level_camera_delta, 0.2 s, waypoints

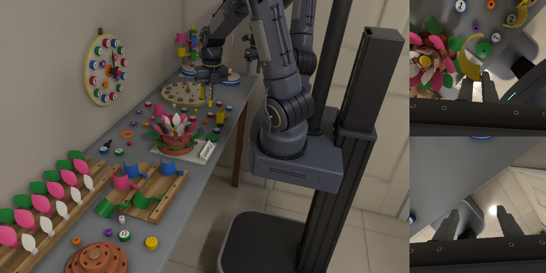R 262 558 1508, -1 100 0, 76 0 65, 63. L 40 504 1067, 1 100 -2, 96 -1 27, 13. Base. Camera 680, 2 53 85, 100 -4 0

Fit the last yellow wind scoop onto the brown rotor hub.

R500500500 L533500595502534500487 B501500500
